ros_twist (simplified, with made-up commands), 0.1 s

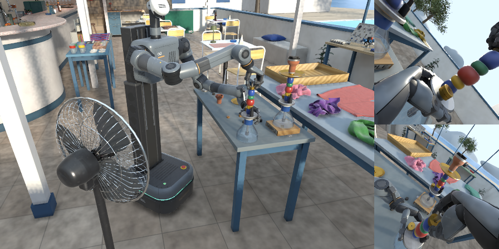R 656 70 1025, -7 3 -100, 61 79 -1, 24, tips 16 24 123, 25 66 125, 6 64 124, -13 40 65. L 647 81 843, 7 -99 -9, -99 -8 12, 79, tips 19 -1 126, 29 -105 124, 6 -88 125, -17 -97 121. Base. Camera 1142 -1258 1492, -51 73 -45, 83 56 -1

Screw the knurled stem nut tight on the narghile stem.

right_twist: {linear: {x: -0.002, y: -0.003, z: -0.004}, angular: {x: -0.03, y: -0.01, z: -2.08}}
right_gripper: {position: 0.008}
right_thumb: {thumb_x: 0.000, thumb_y: 0.000, thumb_z: 0.000}
right_index: {index_x: 0.000, index_y: -0.027, index_z: -0.002}
right_middle: {middle_x: 0.000, middle_y: -0.023, middle_z: 0.005}
right_ring: {ring_x: 0.000, ring_y: 0.000, ring_z: -0.015}
left_twist: {linear: {x: 0.000, y: 0.000, z: 0.000}, angular: {x: 0.00, y: 0.00, z: 0.00}}
left_gripper: {position: 0.065}
left_thumb: {thumb_x: 0.000, thumb_y: 0.000, thumb_z: 0.000}
left_index: {index_x: 0.000, index_y: 0.000, index_z: 0.000}
left_middle: {middle_x: 0.000, middle_y: 0.000, middle_z: 0.000}
left_ring: {ring_x: 0.000, ring_y: 0.000, ring_z: 0.000}
cmd_vel: {linear: {x: 0.000, y: 0.000}, angular: {z: 0.00}}
